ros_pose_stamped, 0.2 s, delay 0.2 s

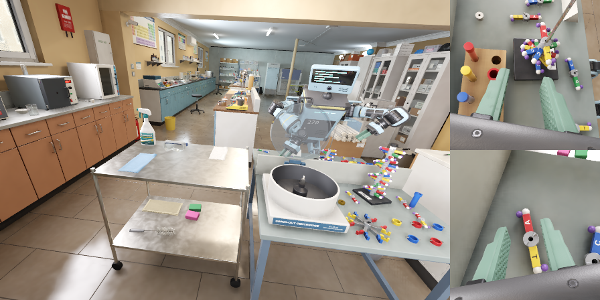R 649 -396 84, 32 -58 -75, -88 -47 -1, 36. L 572 91 252, -13 -66 -74, -98 18 1, 36. Base. Camera 1831 -689 618, -91 -7 -40, -11 99 6
right_pose: {position: {x: 0.6485, y: -0.3957, z: 0.0842}, orientation: {x: 0.800, y: -0.484, z: 0.305, w: 0.179}}
right_gripper: {position: 0.0358}
left_pose: {position: {x: 0.5718, y: 0.0911, z: 0.2518}, orientation: {x: 0.599, y: -0.716, z: 0.227, w: 0.279}}
left_gripper: {position: 0.0359}
base: {forward: 0.0000, left: 0.0000, turn_left: 0.000}

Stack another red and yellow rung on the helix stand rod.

right_pose: {position: {x: 0.6531, y: -0.4009, z: 0.0391}, orientation: {x: 0.803, y: -0.479, z: 0.307, w: 0.177}}
left_pose: {position: {x: 0.5721, y: 0.0910, z: 0.2514}, orientation: {x: 0.599, y: -0.716, z: 0.227, w: 0.279}}
